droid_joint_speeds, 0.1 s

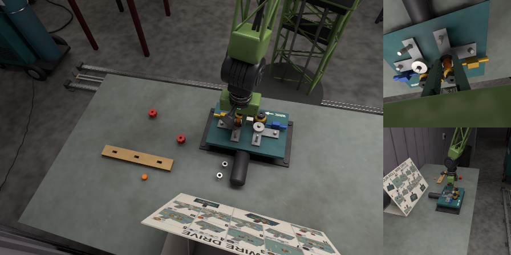R joints -13 51 110 0 19 -14, 802 168 931, 0 0 -100, 45 -89 0, 24. Torso joints 816. Base. Camera 1200 421 1648, -34 -42 -84, -67 73 -10

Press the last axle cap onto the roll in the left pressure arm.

[0.03, -0.07, -0.08, 0.00, 0.15, -0.03, 0.71, -0.001, 0.000, 0.000, 0.00]
